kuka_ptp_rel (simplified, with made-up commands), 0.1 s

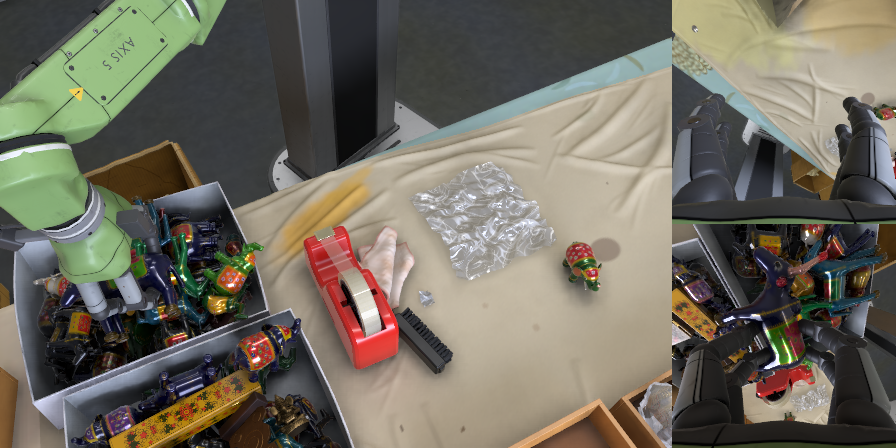R joints 68 16 51 26 133 126 -76, 254 -650 176, -9 13 -99, -79 60 15, 38, tips 18 -32 146, 18 22 146, -18 32 146, -18 -22 145. L joints -6 -6 61 54 127 139 -112, 520 147 218, 0 0 -100, 42 -91 0, 126, tips 18 74 147, 18 -74 147, -18 -74 147, -18 74 147. Torso joints 708. Camera 681 -703 759, -45 37 -82, 69 73 -5

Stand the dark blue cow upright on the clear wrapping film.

R: PTP_REL {A1 -0.10, A2 -0.17, A3 0.53, A4 -0.06, A5 -0.29, A6 0.48, A7 -0.21}
R: GRIP(23.3)
